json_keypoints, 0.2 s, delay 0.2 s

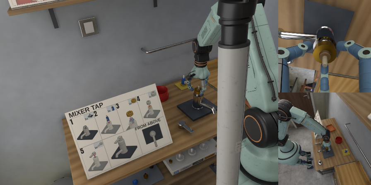R 446 -118 134, 0 0 -100, 96 -28 1, 54, tips 0 -35 146, 30 17 146, -31 18 147. Base. Camera -293 495 777, 78 -28 -56, -41 -91 -11
{"arm": {"points": [445.7, -117.5, 253.6, 410.6, -107.6, 133.4, 481.9, -128.5, 133.8], "thumb": [0.0, -35.2, 146.4], "index": [30.2, 17.5, 146.5], "middle": [-30.7, 17.5, 146.6]}, "base": [0.0, 0.0, 0.000]}

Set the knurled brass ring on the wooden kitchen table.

{"arm": {"points": [445.8, -117.6, 253.7, 431.2, -84.2, 133.5, 461.8, -151.6, 133.9], "thumb": [0.0, -34.9, 146.5], "index": [30.4, 17.5, 146.4], "middle": [-30.3, 16.9, 146.5]}}
